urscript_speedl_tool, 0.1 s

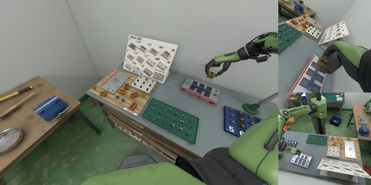R 445 360 452, -2 100 -1, -82 -1 57, 29, tips 15 25 124, 23 69 125, 6 68 125, -10 43 56. Base. Camera 557, 0 77 64, 100 0 0

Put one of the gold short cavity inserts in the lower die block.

speedl(in_tool([0.000, -0.003, 0.095, 0.00, 0.00, 0.00]), a=5)
rq_move(217)
set_thumb([0.000, 0.000, 0.000])
set_index([0.000, 0.000, 0.000])
set_middle([0.000, 0.000, 0.000])
set_ring([0.000, 0.000, 0.000])
set_base([0.000, 0.000, 0.00])
